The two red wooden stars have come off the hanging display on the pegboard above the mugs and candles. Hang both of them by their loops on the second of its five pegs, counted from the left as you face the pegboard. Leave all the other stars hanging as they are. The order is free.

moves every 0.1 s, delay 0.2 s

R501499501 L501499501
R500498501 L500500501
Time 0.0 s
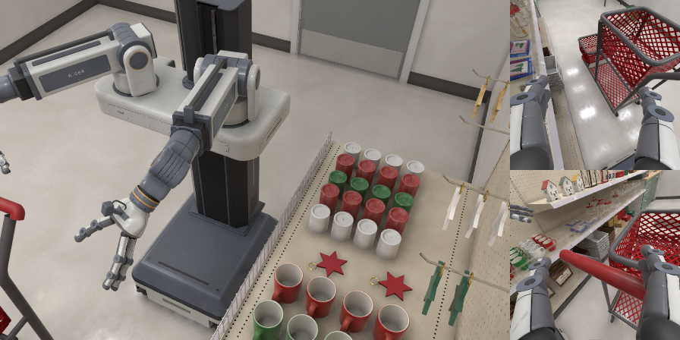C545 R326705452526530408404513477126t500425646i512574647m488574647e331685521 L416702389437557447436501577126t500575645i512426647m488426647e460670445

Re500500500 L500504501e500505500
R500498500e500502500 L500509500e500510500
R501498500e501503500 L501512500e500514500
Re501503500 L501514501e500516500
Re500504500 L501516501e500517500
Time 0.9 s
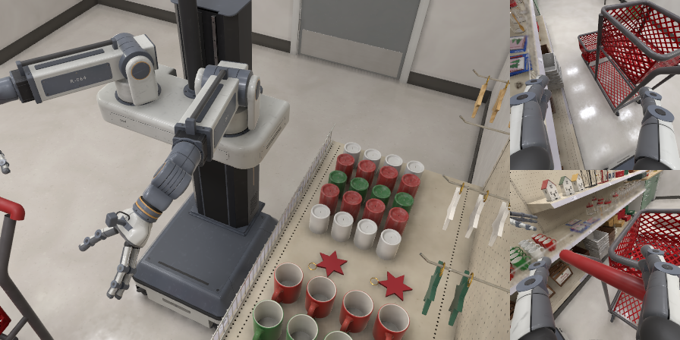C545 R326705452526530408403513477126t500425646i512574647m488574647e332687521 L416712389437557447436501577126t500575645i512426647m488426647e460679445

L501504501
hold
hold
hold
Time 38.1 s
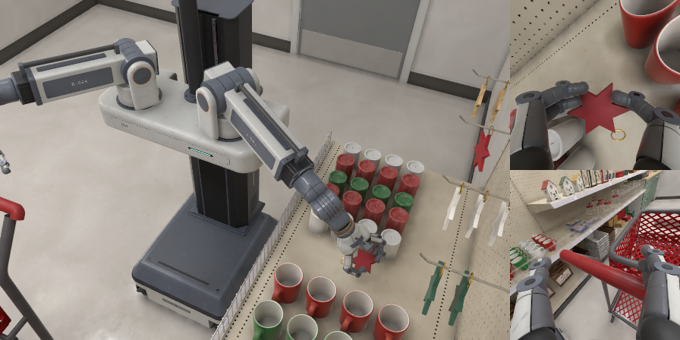C545 R326705452526530408403513477126t500425646i512574647m488574647e331688521 L580770431559579481426543448034t500530630i512484630m488474632e530715461

hold
hold
L500499500501500500500
Lt500496499i500501500
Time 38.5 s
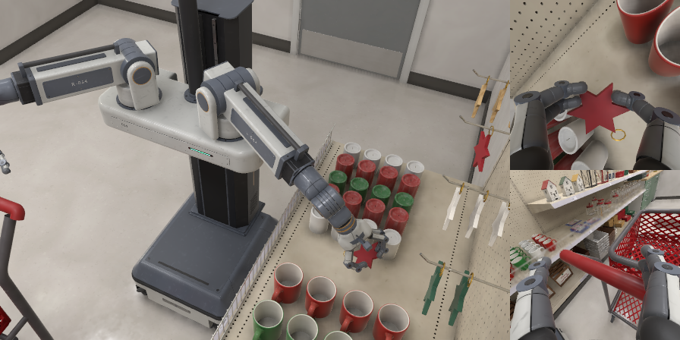C545 R326705452526530408403513477126t500425646i512574647m488574647e331688521 L581766432559579484424548456035t500530630i512482630m488474632e530712461

Lt500493497i500503498m500509496
L500499501t500489496i500506497m500511495
L500496502502502499500t500490497i500504498
L501492503505504498500t500493498i500501500m500510496
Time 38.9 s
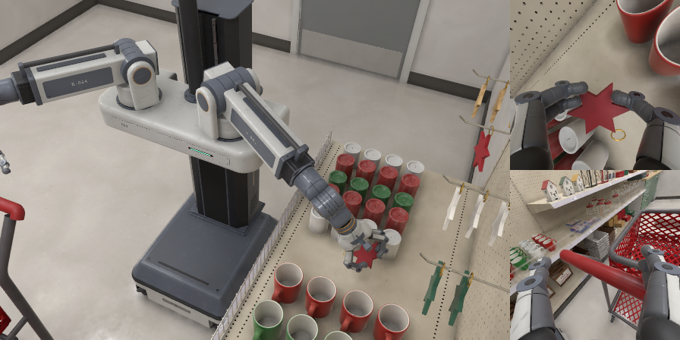C545 R326705452526530408403513477126t500425646i512574647m488574647e331688521 L581766432559579484424548456034t500530630i512484629m488474632e530712460

L501487504508506498500t500495498i500498501m500510496
L501484505511508497500t500496498i500497501m500509496
L501482506513510497500t500497498i500497501m500508497
L501481507514510497500t500498499
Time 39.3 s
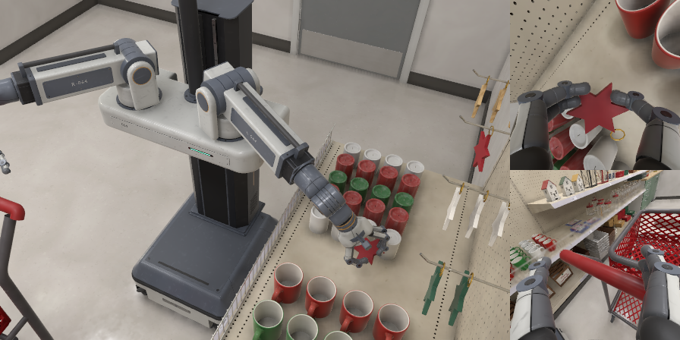C545 R326705452526530408403513477126t500425646i512574647m488574647e331688521 L581763433560579487423554466032t500529630i512486629m488473632e529710460

L502479507515511496500i500498501m500507498
L502479507515511496500t500496499i500499501
L502479507515511497500t500492497i500502499m500509496
L502479507515511497500t500489495i500505498m500511495
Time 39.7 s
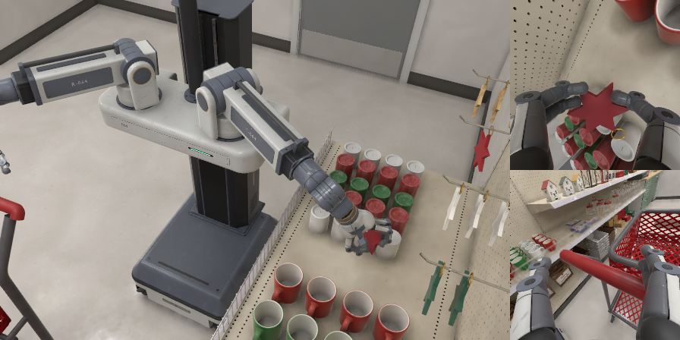C545 R326705452526530408403513477126t500425646i512574647m488574647e331688521 L582755436563577494422562491034t500530630i512483629m488475632e529705459

L502479507515511497500t500488495m500512495
L502478507516511497500t500487495i500505498m500514494
L501479507516511498500t500491497i500501500m500513495
L501479507515511498500t500494498i500499501m500512496
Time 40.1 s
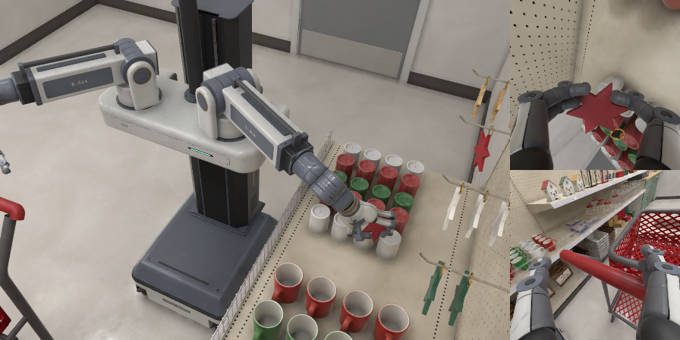C545 R326705452526530408403513477126t500425646i512574647m488574647e331688521 L583747438566576500425565514032t500529630i512487628m488473632e528699459

L502479508515511498500t500495498i500497502m500511496
L502478507515511498500t500496499i500497502
L502479507516511498500t500497499i500497502m500509497
L501479507516510499500i500498501
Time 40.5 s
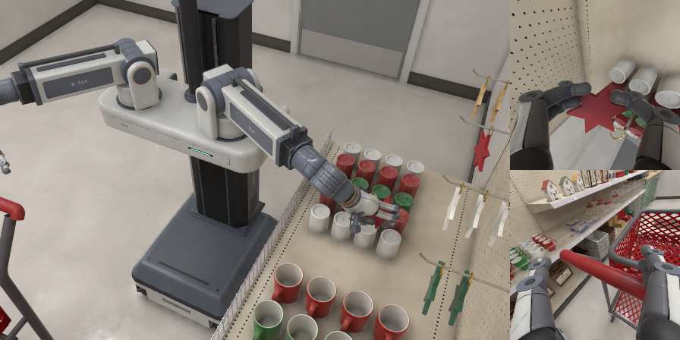C545 R326705452526530408403513477126t500425646i512574647m488574647e331688521 L583737442569573506433560544032t500529631i512487629m488473632e527693458

L502479507516510499500t500495498i500499500
L502478507515511499500t500491496i500502499m500510496
L502478508515511499500t500488495i500505498m500513495
L502478508516511499500i500505497m500514494
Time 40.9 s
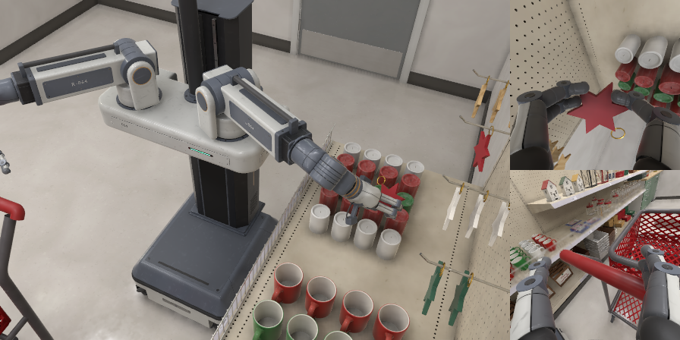C545 R326705452526530408403513477126t500425646i512574647m488574647e331688521 L584728445571569512443548567033t500530631i512485630m488474632e526688458

L501479507516511499500t500488495
L501478506515511499500t500492496i500499500m500513494
L502478507515510499500t500494497i500497502m500511495
L502478507516510499500t500495498i500496502m500510496
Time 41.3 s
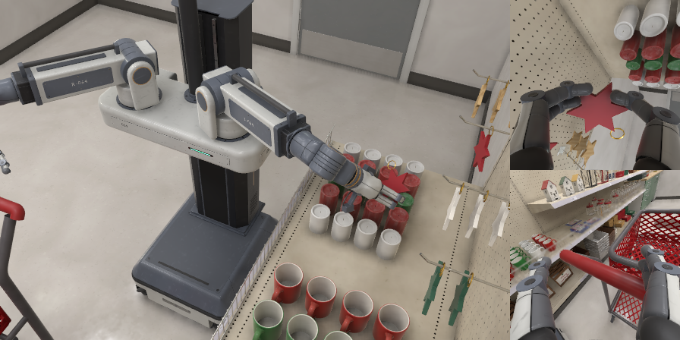C545 R326705452526530408403513477126t500425646i512574647m488574647e331688521 L585719448574565515456531584030t500529631i512489627m488473633e525683459

L502479507516511499500t500496498m500509496
L502478506516511499500t500497499i500497501m500508497
L503478506516510499500t500494497i500499500m500510496
L504478506516510499500t500490496i500503499m500512495
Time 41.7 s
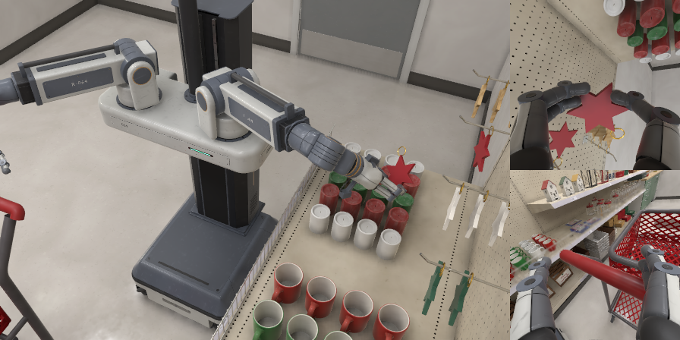C545 R326705452526530408403513477126t500425646i512574647m488574647e331688521 L586710451578561518471510595032t500529631i512486629m488474632e524678460

L504479506516510499500t500488495i500505498m500514494
L505479505516510499500
L506479505516510498500t500490496i500502499m500514494
L506479505516510498500t500493497i500498501m500512495
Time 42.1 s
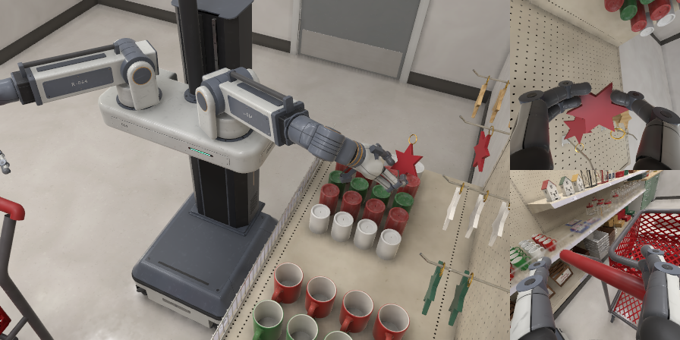C545 R326705452526530408403513477126t500425646i512574647m488574647e331688521 L587701453581555520485487598031t500529631i512488628m488474633e524673461

L507479505516510498500t500495498i500497502m500511496
L508480504516510498500t500496498i500496502m500510496
L509481504515509497500i500497501m500509496
L509483504513508497500t500495498
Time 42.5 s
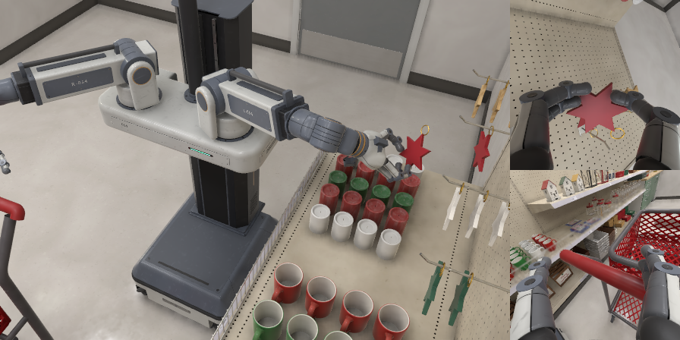C545 R326705452526530408403513477126t500425646i512574647m488574647e331688521 L590692455585549520499464593031t500529631i512487629m488474633e524670462

L508486503511508498500t500492497i500501500m500511496
L506488503509506498500t500488495i500504498m500513495
L505491502506504498500i500505498m500514494
L503494502504503498500
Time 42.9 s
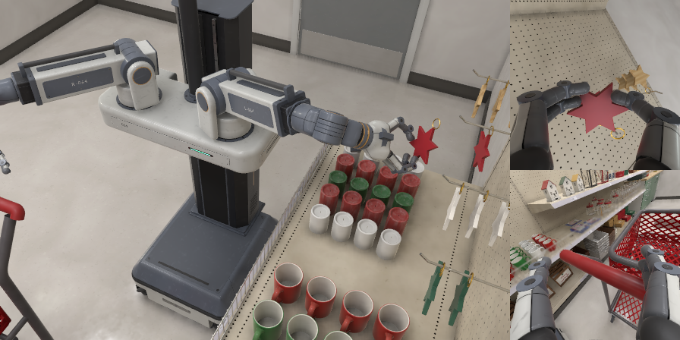C545 R326705452526530408403513477126t500425646i512574647m488574647e331688521 L594686456589543517509447584032t500530631i512486629m488474632e525667464

L502497501502502499500t500492496i500499500m500513494
Lt500494497i500497501m500512495
Lt500495498i500496502m500510496
Lt500496498i500496501
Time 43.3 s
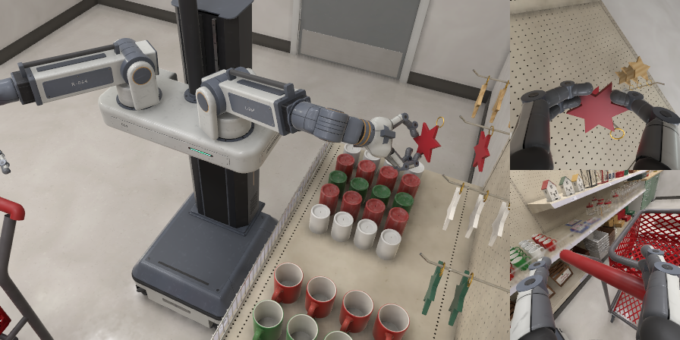C545 R326705452526530408403513477126t500425646i512574647m488574647e331688521 L595684456590540516511442581030t500529631i512489628m488473633e526667465

Lt500497498i500497501m500509496
hold
Lt500493498i500501500m500510496
Lt500490496i500504498m500512495
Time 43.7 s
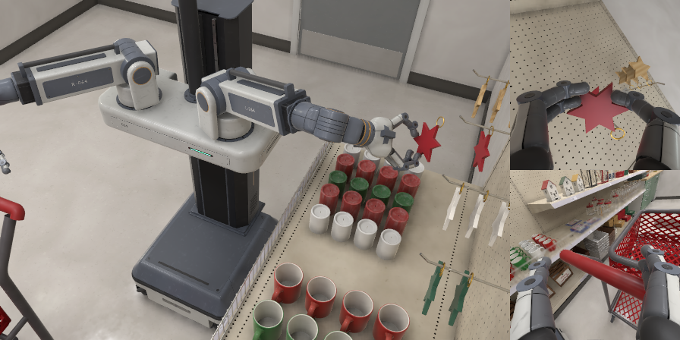C545 R326705452526530408403513477126t500425646i512574647m488574647e331688521 L595684456590540516511443581033t500530631i512485629m488474632e526667465

L500498501t500487495i500506498m500514495
L503495503m500514494
L506492505i500502499
L511491506t500492497i500499501m500513494
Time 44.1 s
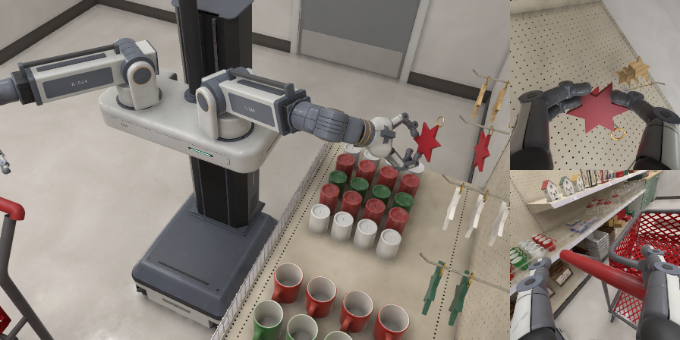C545 R326705452526530408403513477126t500425646i512574647m488574647e331688521 L595683456590540516511443581031t500529631i512488628m488473633e526667465

L514491505t500494498i500497502m500512495
L515493502t500496498i500496502m500511495
L515497498t500497498i500496501m500510496
L514501496501501499500m500509497
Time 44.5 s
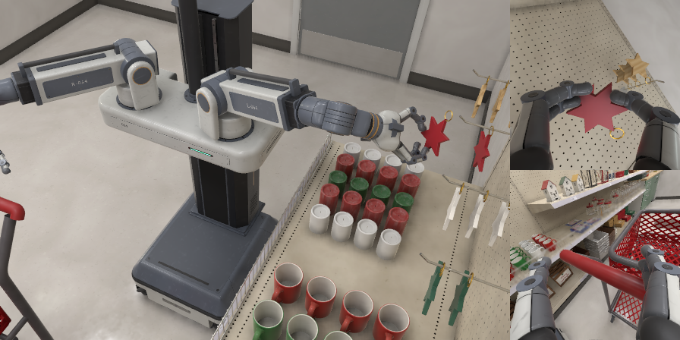C545 R326705452526530408403513477126t500425646i512574647m488574647e331688521 L600680458590540516511443581031t500529631i512488629m488473633e529664466

L513503495t500495498m500509497
L512505496500502498500t500492497i500501499m500510496
L511506498500503496500t500488495i500504498m500513494
L510505499500504496500i500505498m500514494
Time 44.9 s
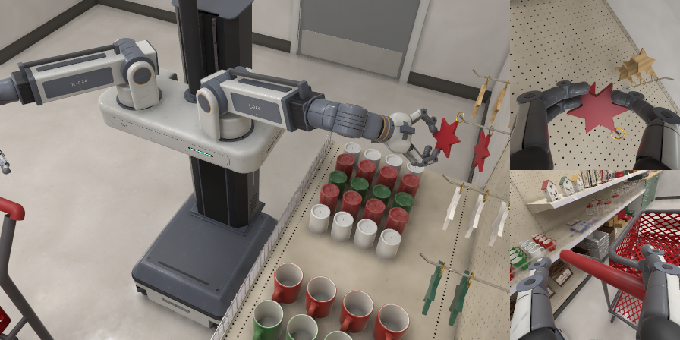C545 R326705452526530408404513477126t500425646i512574647m488574647e331688521 L606681456591539516511442581033t500530631i512485630m488474632e534665464

L510503498500504496500t500488495
L511502498501504495500t500492497i500500501m500513495
L512502499501504495500t500494497i500497501m500512495
L511502499500504495500t500495498i500496502m500511496
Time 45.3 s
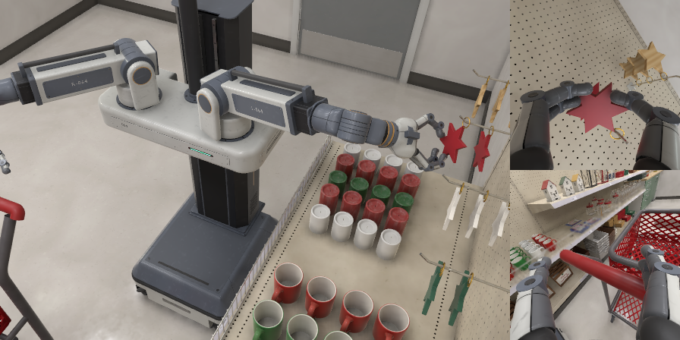C545 R326705452526530408403513477126t500425646i512574647m488574647e331688521 L611683455594533511512441580030t500529631i512489628m488473633e537669465

L509501499500504495500t500496498i500496501m500510496
L507500499t500497499i500497501m500509497
L505500500500502498500
L503499500t500494497i500501500m500510496
